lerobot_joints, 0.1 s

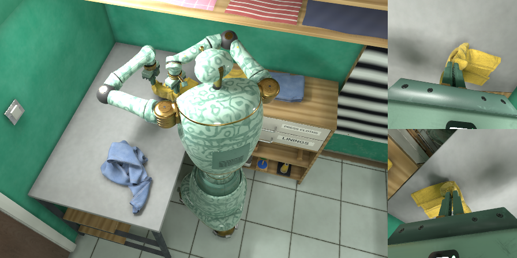R joints 119 -13 -98 91 -100 93 -141, 348 140 166, 0 0 -100, -56 83 0, 5. L joints 99 57 -80 118 135 -121 -27, 446 251 165, -1 0 -100, 77 -64 0, 3. Torso joints 257. Base. Camera -747 312 1501, 52 -12 -84, -26 -96 -2
{"right_j1.pos": 119.4, "right_j2.pos": -12.9, "right_j3.pos": -97.9, "right_j4.pos": 91.3, "right_j5.pos": -100.4, "right_j6.pos": 93.3, "right_j7.pos": -141.0, "right_grip.pos": 5, "left_j1.pos": 99.0, "left_j2.pos": 56.8, "left_j3.pos": -79.9, "left_j4.pos": 118.1, "left_j5.pos": 134.7, "left_j6.pos": -121.2, "left_j7.pos": -27.0, "left_grip.pos": 3, "t1.pos": 257.1, "forward.pos": 0.0, "left.pos": 0.0, "turn_left.pos": 0.0}

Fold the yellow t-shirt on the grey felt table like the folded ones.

{"right_j1.pos": 119.4, "right_j2.pos": -10.6, "right_j3.pos": -98.2, "right_j4.pos": 92.7, "right_j5.pos": -100.4, "right_j6.pos": 93.2, "right_j7.pos": -139.9, "right_grip.pos": 0, "left_j1.pos": 99.1, "left_j2.pos": 53.1, "left_j3.pos": -80.0, "left_j4.pos": 115.4, "left_j5.pos": 134.5, "left_j6.pos": -121.6, "left_j7.pos": -27.9, "left_grip.pos": 5, "t1.pos": 257.1, "forward.pos": -2.7, "left.pos": 0.0, "turn_left.pos": 1.7}
